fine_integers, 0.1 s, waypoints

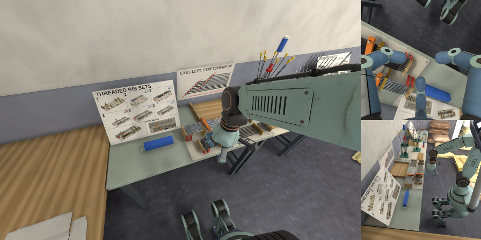R 286 -46 149, 0 0 -100, -2 100 0, 52, tips 0 -34 135, 29 17 134, -29 17 134. Base. Head -18 45. Camera 86 185 586, 67 -22 -71, -31 -95 0
28552,-4586,14920,280,-31367,47,5160,0,-3431,13465,2908,1667,13444,-2916,1663,13447,0,0,0,-3142,7851

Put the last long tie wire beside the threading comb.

done
